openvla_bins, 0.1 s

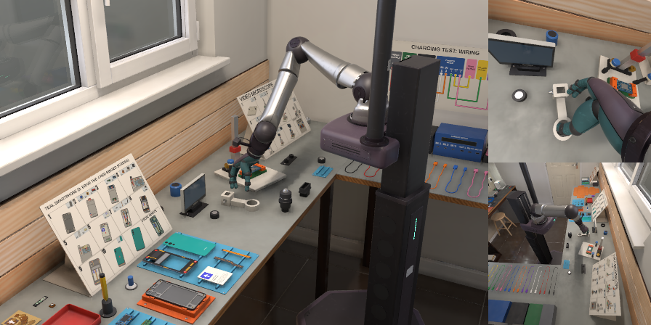R -14 89 2145, -5 100 7, -57 -9 82, 69, tips 15 5 125, 24 88 126, 6 89 125, -10 40 67, -21 40 59. Base. Camera 1053, -1 -91 -42

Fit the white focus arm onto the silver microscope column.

127 128 127 133 142 131 182 128 128 128 128 128 128 128 128 128 128 128 128 128 128 128 128 128 128
